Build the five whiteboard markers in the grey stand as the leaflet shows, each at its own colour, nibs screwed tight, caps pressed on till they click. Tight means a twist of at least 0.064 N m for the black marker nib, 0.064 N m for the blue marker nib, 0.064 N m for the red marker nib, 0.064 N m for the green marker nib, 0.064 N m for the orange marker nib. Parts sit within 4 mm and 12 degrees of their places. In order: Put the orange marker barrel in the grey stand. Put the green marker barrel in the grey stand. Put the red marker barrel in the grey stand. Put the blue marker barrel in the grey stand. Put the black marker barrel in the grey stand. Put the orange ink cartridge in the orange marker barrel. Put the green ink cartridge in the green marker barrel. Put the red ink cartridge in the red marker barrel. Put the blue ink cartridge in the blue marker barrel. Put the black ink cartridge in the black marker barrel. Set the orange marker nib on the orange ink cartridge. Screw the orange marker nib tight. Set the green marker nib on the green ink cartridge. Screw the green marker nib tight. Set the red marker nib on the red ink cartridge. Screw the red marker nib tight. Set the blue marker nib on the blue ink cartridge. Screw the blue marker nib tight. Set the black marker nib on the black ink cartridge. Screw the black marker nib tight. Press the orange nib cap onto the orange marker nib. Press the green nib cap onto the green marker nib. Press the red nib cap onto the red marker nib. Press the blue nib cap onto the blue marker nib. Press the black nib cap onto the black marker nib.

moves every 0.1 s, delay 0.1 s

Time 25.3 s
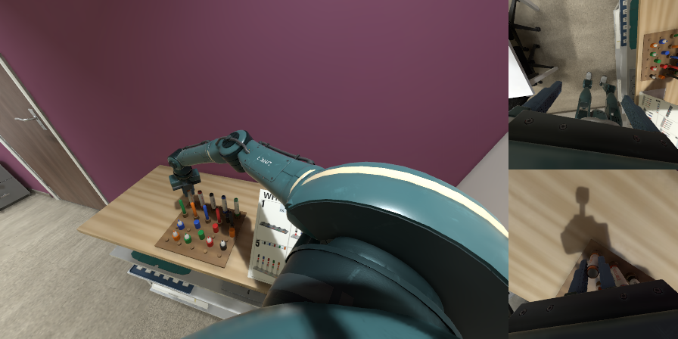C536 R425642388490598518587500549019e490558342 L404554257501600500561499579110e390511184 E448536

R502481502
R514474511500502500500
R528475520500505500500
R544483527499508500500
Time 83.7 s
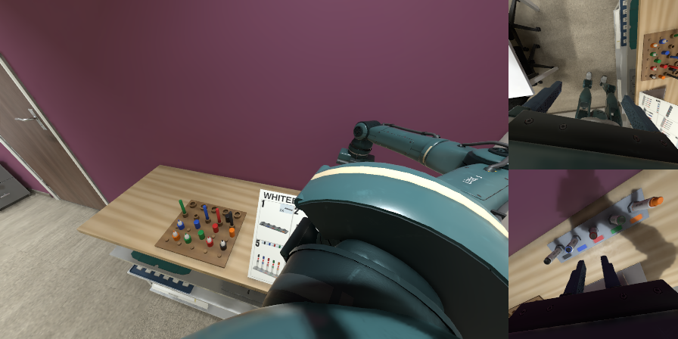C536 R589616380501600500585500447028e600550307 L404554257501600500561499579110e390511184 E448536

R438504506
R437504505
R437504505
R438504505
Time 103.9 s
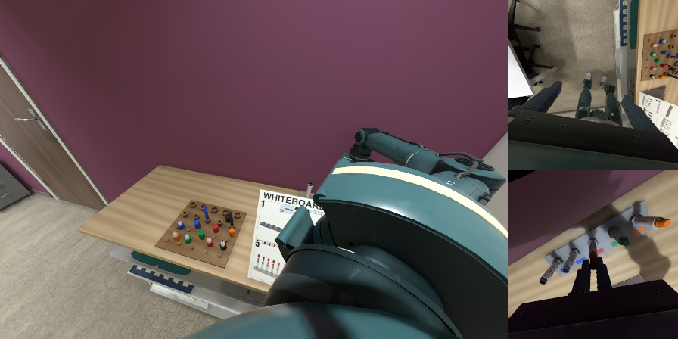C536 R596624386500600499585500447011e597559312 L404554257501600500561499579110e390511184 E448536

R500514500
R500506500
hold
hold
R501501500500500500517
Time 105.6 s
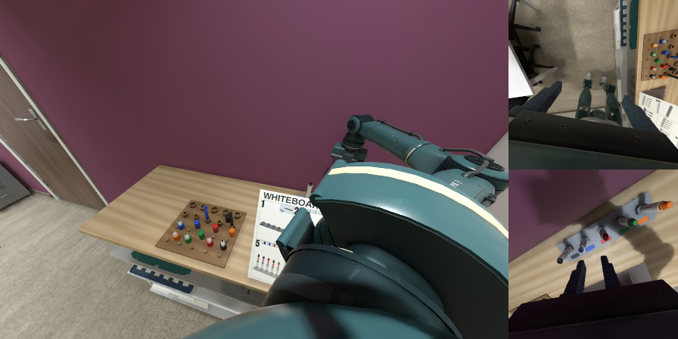C536 R582612386500600500585500447028e597557312 L404554257501600500561499579110e390511184 E448536

R438497497
R438499497e487497521
R438499497e483498525
R438500496
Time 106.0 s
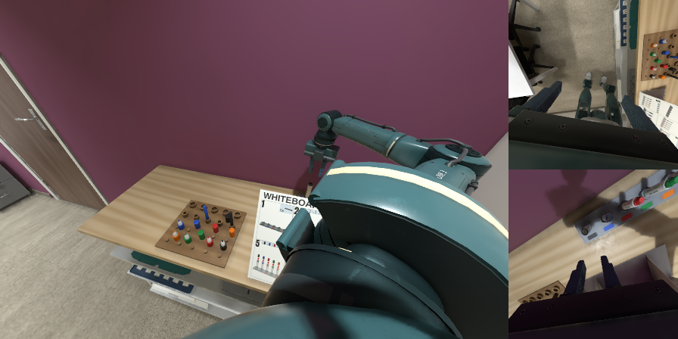C536 R555609385501600500585500447028e593555319 L404554257501600500561499579110e390511184 E448536

R439501495
R439503494
R439505493
R439507492
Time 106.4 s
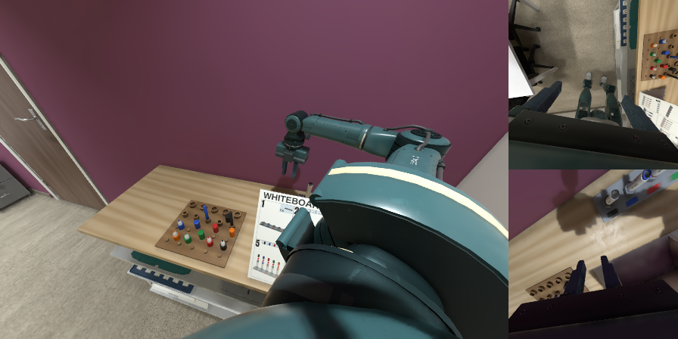C536 R529610382500600500585500447028e584551331 L404554257501600500561499579110e390511184 E448536

R439509491
R439510490
R440512488
R440514487e452491521
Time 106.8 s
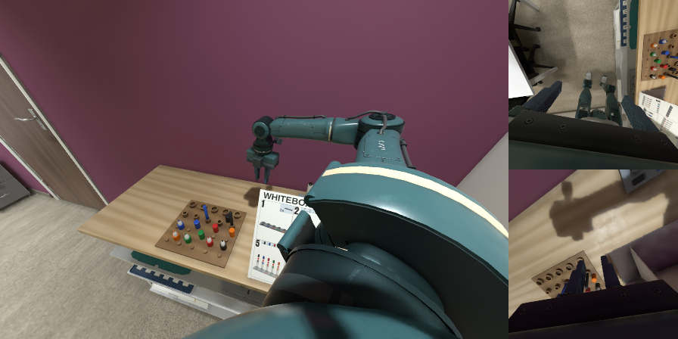C536 R502614378500600500585500447028e568547343 L404554257501600500561499579110e390511184 E448536

R440514486
R440514486
R441516484
R442516484
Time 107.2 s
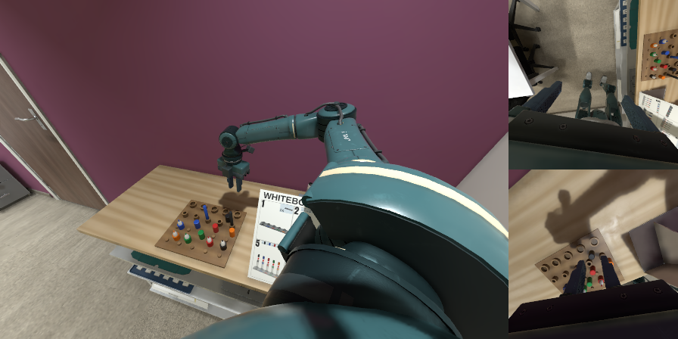C536 R476620372500600500585500447028e545544352 L404554257501600500561499579110e390511184 E448536

R444517485
R450518487e449507499
R468518492
R486515497
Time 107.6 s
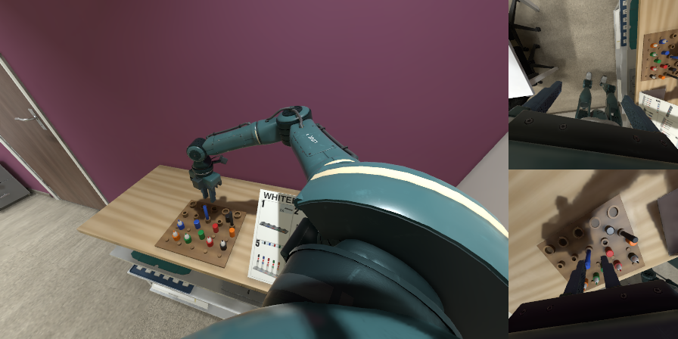C536 R452628365500600500585500447028e522547353 L405554257501600500561499579110e390511184 E448536

R497510500
hold
R501500500500500500500
hold
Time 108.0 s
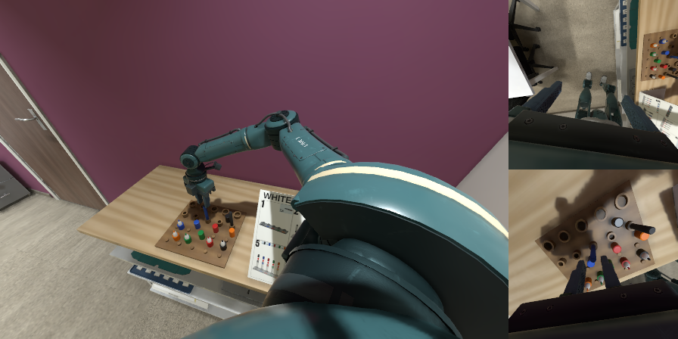C536 R448633365500600500585500447028e517549353 L404554257501600500561499579110e390511184 E448536

R500500500
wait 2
R500506500
R500512501
R500514501
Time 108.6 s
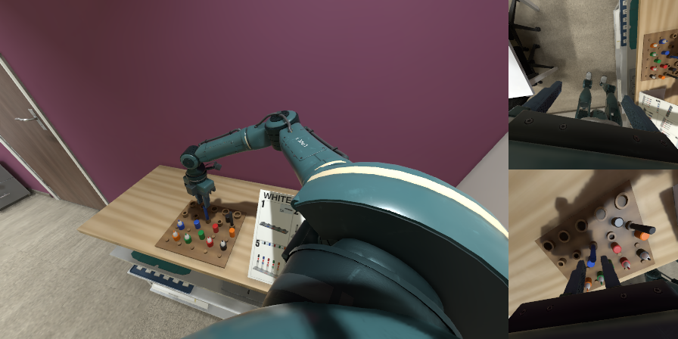C536 R448634365500600500585500447028e517550353 L404554257501600500561499579110e390511184 E448536

R500513500
R500508500
hold
R500500500
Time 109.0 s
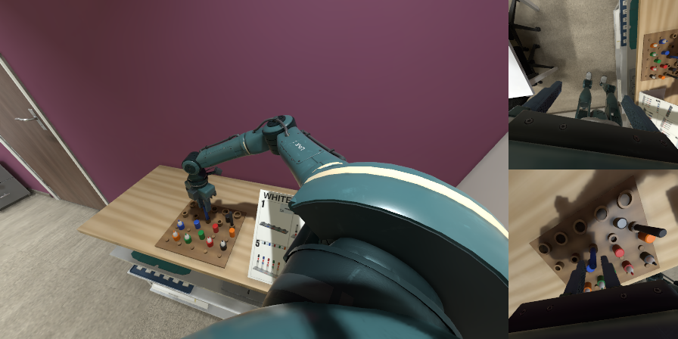C536 R448639365500600500585500447028e516552352 L404554257501600500561499579110e390511184 E448536

R500500500500500500480
R500500500
hold
hold
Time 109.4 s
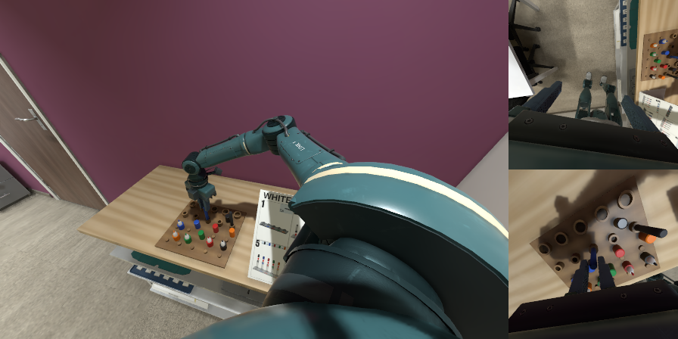C536 R448639365500600500585500447013e516552352 L404554257501600500561499579110e390511184 E448536

hold
hold
R500500500500500500497
R500500500500500500497
R500500500500500500505
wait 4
R500491500500500500504
R503482500
R517474503
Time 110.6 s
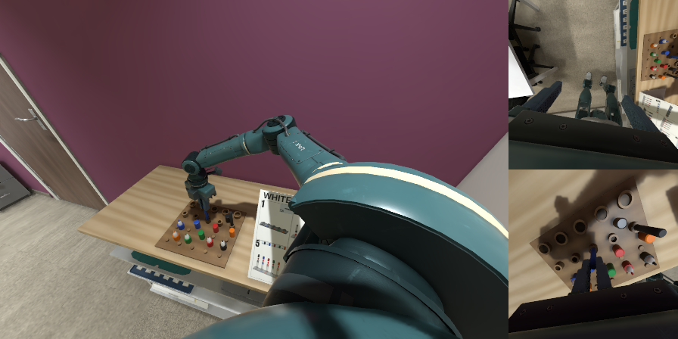C536 R448637365500600500585500447011e516552353 L404554257501600500561499579110e390511184 E448536

R534471507e537483504 Le500501500
R549475510e549486502
R558483511e556492497
R561487512e560496492
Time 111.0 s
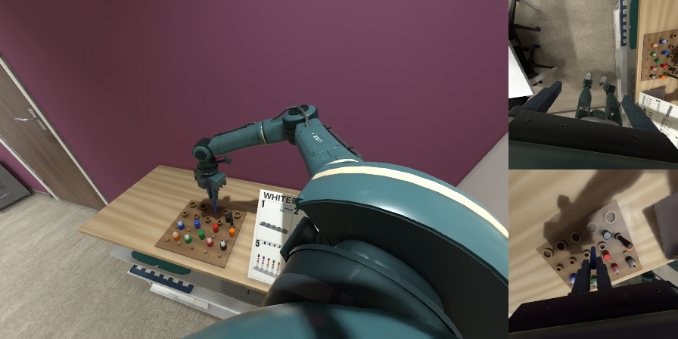C536 R458627367500600500585501447011e532546354 L404554257501600500561499579110e390511184 E448536

R562488511e557501488
R562488512
R562488512
R562488512
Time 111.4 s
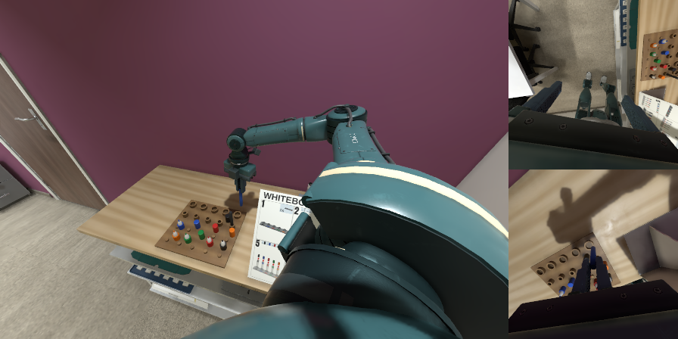C536 R488620373500600500585501447011e557545349 L404554257501600500561499579110e390511184 E448536

R562488512
R562489512
R562489512
R561488512e530513471
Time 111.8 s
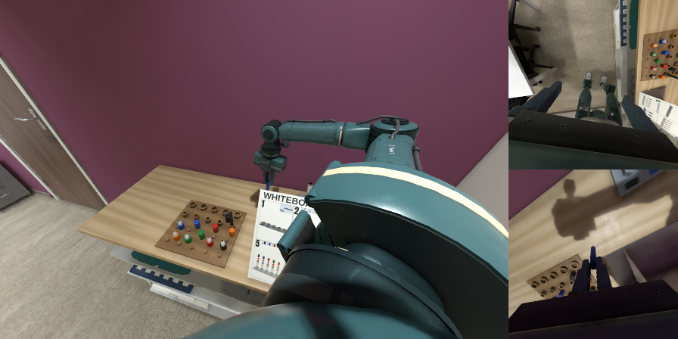C536 R515615378500600500585500447011e578549337 L404554257501600500561499579110e390511184 E448536

R561488512e526513472
R561489512
R562488512
R562488512
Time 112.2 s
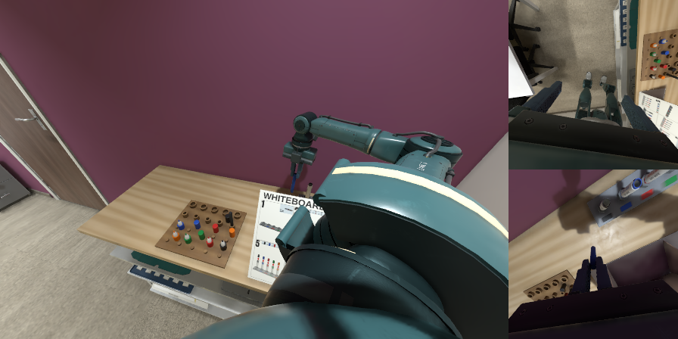C536 R542610383500600500585500447011e589554324 L404554257501600500561499579110e390511184 E448536

R562489512
R559492512
R554497511e504503493
R536505508
